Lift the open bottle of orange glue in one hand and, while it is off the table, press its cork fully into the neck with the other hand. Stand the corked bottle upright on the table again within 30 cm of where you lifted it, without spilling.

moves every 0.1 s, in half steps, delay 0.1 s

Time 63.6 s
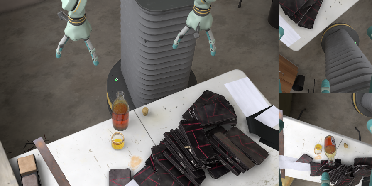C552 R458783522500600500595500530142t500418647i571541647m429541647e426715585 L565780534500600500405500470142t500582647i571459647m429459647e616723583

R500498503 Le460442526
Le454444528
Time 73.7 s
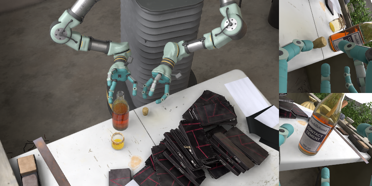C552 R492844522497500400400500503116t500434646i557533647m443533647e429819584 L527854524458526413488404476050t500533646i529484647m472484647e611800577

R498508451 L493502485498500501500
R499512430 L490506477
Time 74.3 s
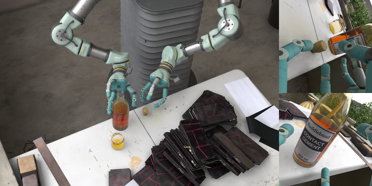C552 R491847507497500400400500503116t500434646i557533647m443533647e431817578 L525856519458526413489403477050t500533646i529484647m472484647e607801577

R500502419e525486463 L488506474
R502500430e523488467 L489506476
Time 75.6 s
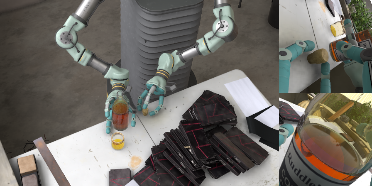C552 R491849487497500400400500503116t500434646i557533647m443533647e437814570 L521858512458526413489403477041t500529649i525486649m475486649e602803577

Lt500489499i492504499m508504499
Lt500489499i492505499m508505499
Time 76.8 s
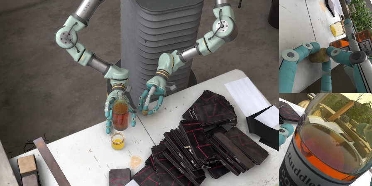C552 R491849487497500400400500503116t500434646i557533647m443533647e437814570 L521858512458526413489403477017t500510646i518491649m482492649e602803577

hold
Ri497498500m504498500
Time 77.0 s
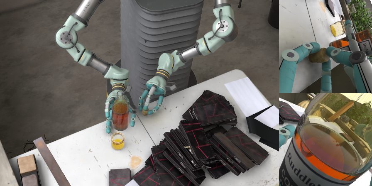C552 R491849487497500400400500503107t500439646i554531647m446531647e437814570 L521858512458526413489403477017t500509646i518491649m482491649e602803577

Rt500512500i483490500m517490500
Rt500499500i497499500m503499500
Rt500512500i483490499m517490499
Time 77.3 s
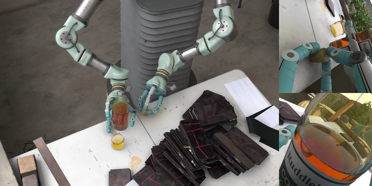C552 R491849487497500400400500503100t500441646i550529647m450529647e437814570 L521858512458526413489403477017t500509646i518491649m482491649e602803577

Rt500495500i507504499m493505499
Rt500496500
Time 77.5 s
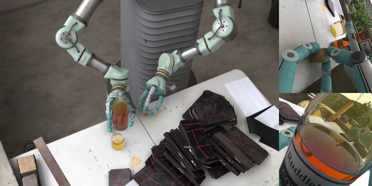C552 R491849487497500400400500503090t500444647i545526647m455526647e437814570 L521858512458526413489403477017t500509646i518491649m482491649e602803577

Rm489506500
hold
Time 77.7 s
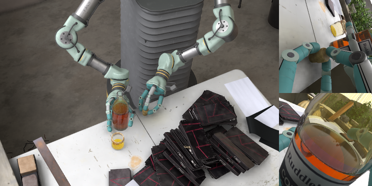C552 R491849487497500400400500503093t500443647i546527647m454527647e437814570 L521858512458526413489403477017t500509646i518491649m482491649e602803577

hold
hold
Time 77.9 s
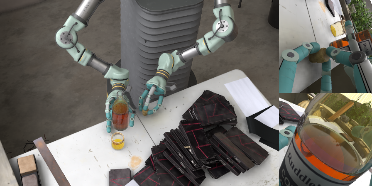C552 R491849487497500400400500503103t500440647i551529646m448530647e437814570 L521858512458526413489403477017t500509646i518491649m482491649e602803577

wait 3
Rt500524500i484491501m518490500
Rt500519503i485491501m517491500
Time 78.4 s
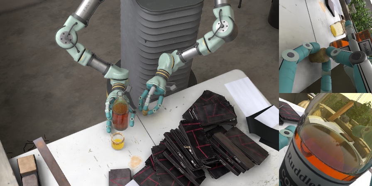C552 R491849487497500400400500503102t500440647i551529646m449529647e437814570 L521858512458526413489403477017t500509646i518491649m482491649e602803577

Rt500514504i485492501m516491500
Rt500512503i486492500m513492500
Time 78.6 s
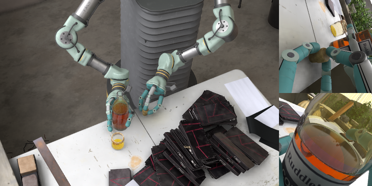C552 R491849487497500400400500503071t500458649i539523647m462522647e437814570 L521858512458526413489403477017t500509646i518491649m482491649e602803577

Rt500513503i487493500m513493500
Rt500515501i487492499m512493499
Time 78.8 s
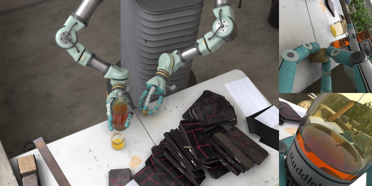C552 R491849487497500400400500503061t500460651i534520647m467519647e437814570 L521858512458526413489403477017t500509646i518491649m482491649e602803577

Rt500517500i487491498m512492499
Rt500520498i488489498m511490498
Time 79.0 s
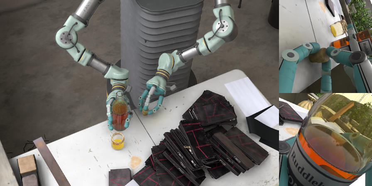C552 R491849487497500400400500503059t500461653i531521647m470520647e437814570 L521858512458526413489403477017t500509646i518491649m482491649e602803577

Ri490489498m510489499
Rt500519498i492489499m509489499
Rm508489499
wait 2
R502488503 L501484504
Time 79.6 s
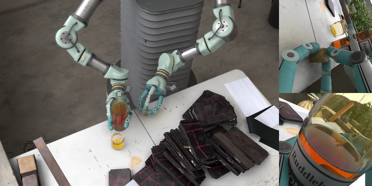C552 R491849487497500400400500503058t500461653i530521647m470520648e437814570 L521858512458526413489403477017t500509646i518491649m482491649e602803577

R502478503 L500466503
R502462503 L501436502497504500500
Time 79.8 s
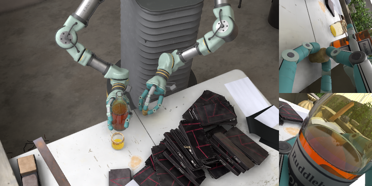C552 R491849487497501400400500503058t500461653i530521647m470520648e437814570 L521858512458526413489403477017t500509646i518491649m482491649e602803577

R504446502 L498410501495508496500
R504436502 L497384500492516493500e526404472
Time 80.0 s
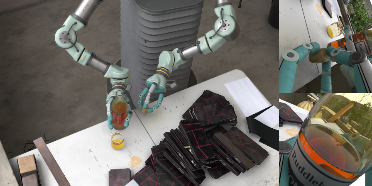C552 R491846487497500400400499503058t500461653i530521647m470520648e436813570 L521853512457525413488403477017t500509646i518491649m482491649e604801576

R502434503 L493370498489524489500e521378468
R502442503 L491362495486532485500e525362473
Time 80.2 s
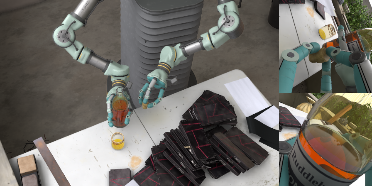C552 R491842487497500400400500503058t500461653i530521647m470520648e435811570 L521844512454524415486403480017t500509646i518491649m482491649e606794574

R502454503502500499500 L488360494484538482500e524356482
R502470503 L488358494482540481500e520354490
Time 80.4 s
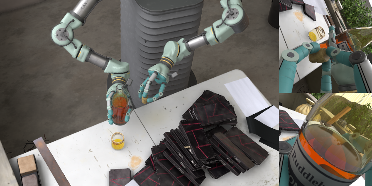C552 R492837487497500400400500503058t500461653i530521647m470520648e434809569 L520833511447523418480403486017t500509646i518491649m482491649e608783572

L488356494482540481500
L488358494482540481500
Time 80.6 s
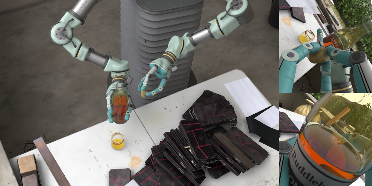C552 R492835487497500400400500503058t500461653i530521647m470520648e433808569 L518821510440522423473404493017t500509646i518491649m482491649e610771571

L485358494482540481500
L481364492482540481500
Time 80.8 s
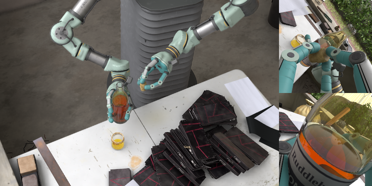C552 R492835487497500400400500503058t500461653i530521647m470520648e433807569 L517810510433522429468405501017t500509646i518491649m482491649e611760571

L475374487484536482500
L465402481487528487500
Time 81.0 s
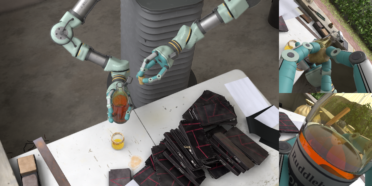C552 R492835487497500400400500503058t500461653i530521647m470520648e433807569 L515799509426523436463407509017t500509646i518491649m482491649e613750572

L454428477491520492500
L446458473
